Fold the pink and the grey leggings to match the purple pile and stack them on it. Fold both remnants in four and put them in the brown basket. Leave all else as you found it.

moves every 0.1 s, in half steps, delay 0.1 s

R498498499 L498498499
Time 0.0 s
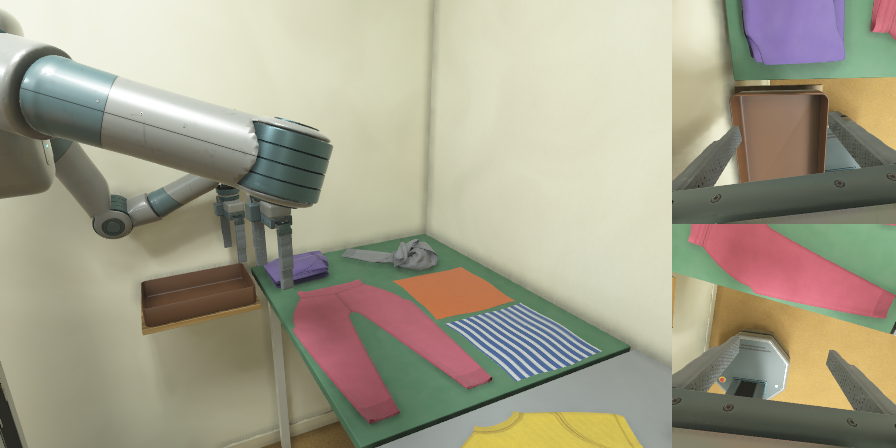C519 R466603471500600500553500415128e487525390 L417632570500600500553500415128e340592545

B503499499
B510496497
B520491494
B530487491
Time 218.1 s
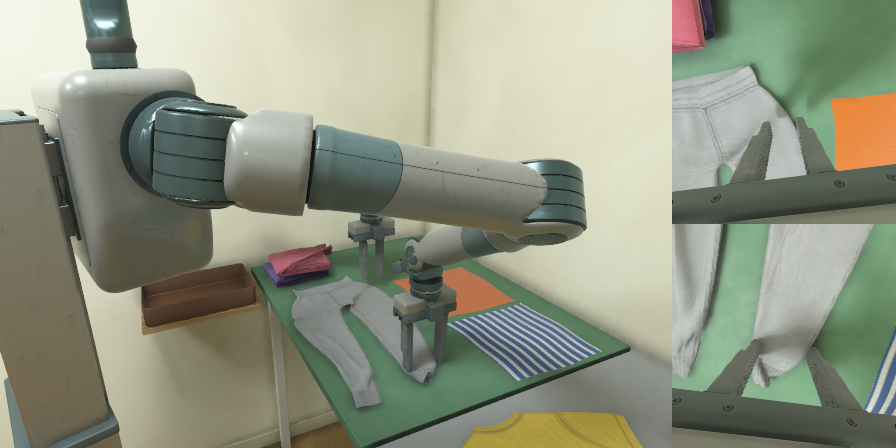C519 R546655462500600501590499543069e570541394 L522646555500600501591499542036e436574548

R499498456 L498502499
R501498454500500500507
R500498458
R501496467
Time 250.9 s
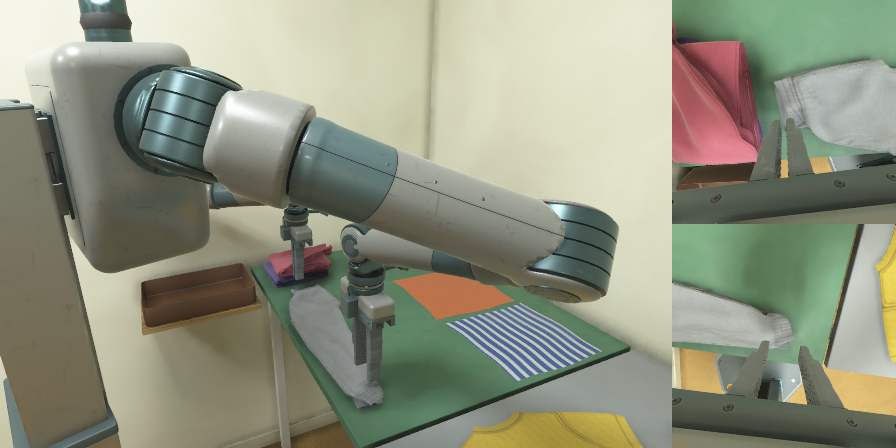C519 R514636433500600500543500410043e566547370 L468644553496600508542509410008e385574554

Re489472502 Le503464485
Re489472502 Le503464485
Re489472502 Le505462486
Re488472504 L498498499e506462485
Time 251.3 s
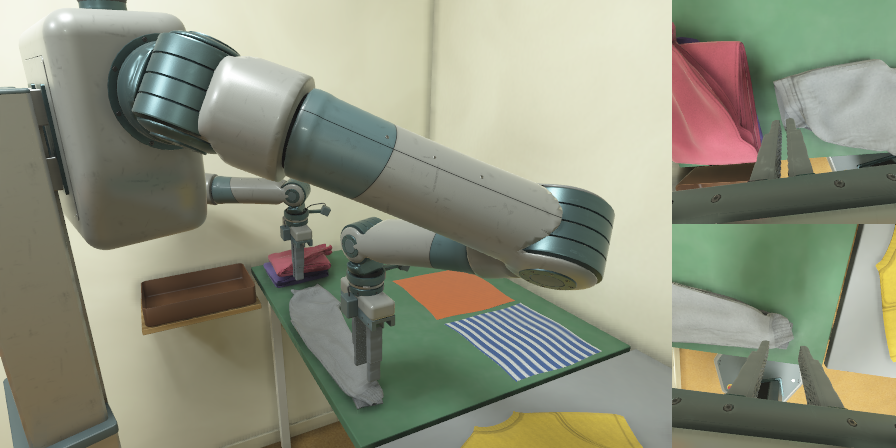C519 R514637433500600500543500410043e564543370 L468644552496600508542509410008e386569552

Re488472504 Le506464485
Re490474503 Le505468486
R500498497e492480504 L498496499e505474489
Re493484503 Le506480492
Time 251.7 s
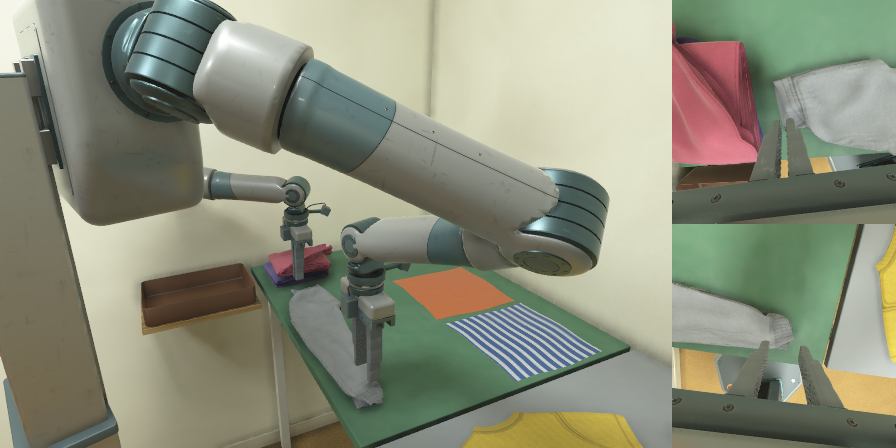C519 R514637433500600500543500410043e563539371 L467644553496600508542509410008e386563549

R498496499
R498496499
hold
hold
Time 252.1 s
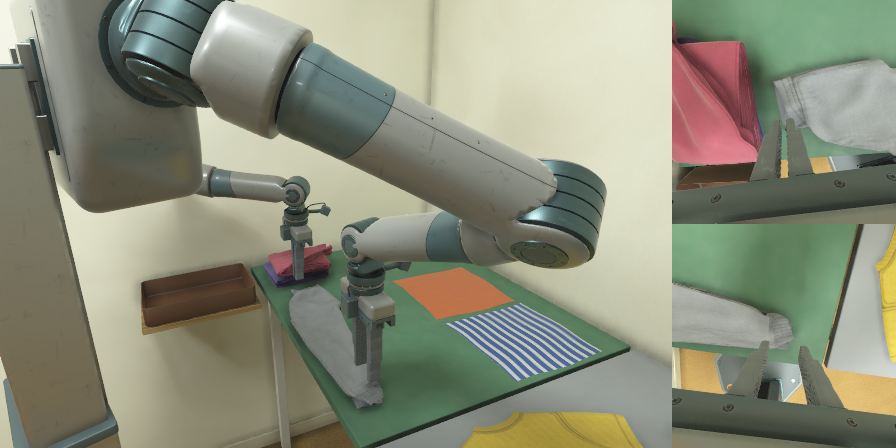C519 R514636433500600500543500410043e562538371 L467644552496600508542509410008e386562549

hold
Le501514484
Le499532467
Le498548450
L498498499e499556443
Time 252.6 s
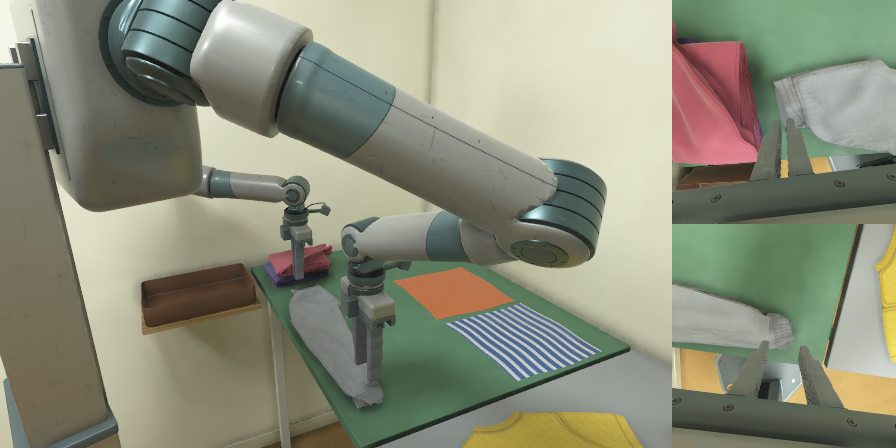C519 R514636433500600500543500410043e562538371 L468644553496600508542509410008e386565545

Le502558438
Le506556436
Le511554432
Le513554429
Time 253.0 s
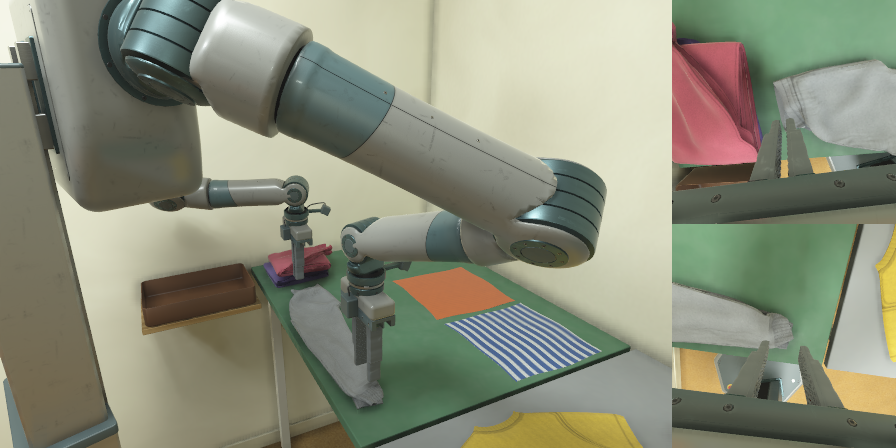C519 R514636433500600500543500410043e562538371 L468644552496600508542509410008e386574535

Le514544442
hold
hold
hold
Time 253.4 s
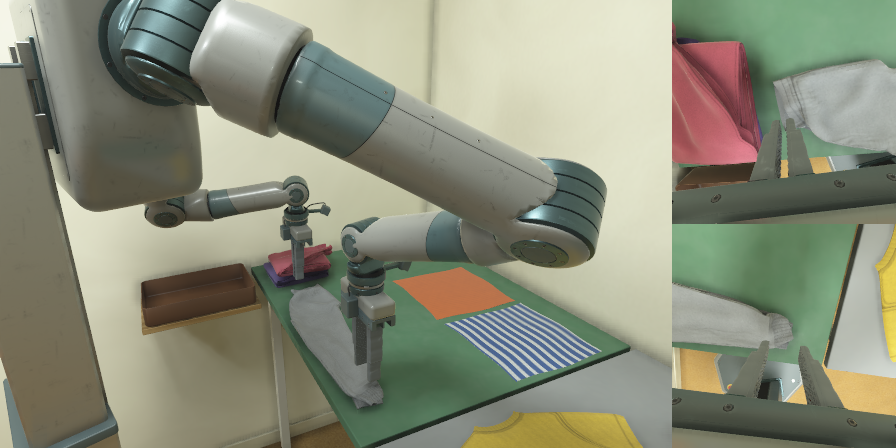C519 R514636433500600500543500410043e562538371 L468644552496600508542509410008e387580528

hold
hold
R498506499 L503502500498500499513
R500520500 L511508498495500497500
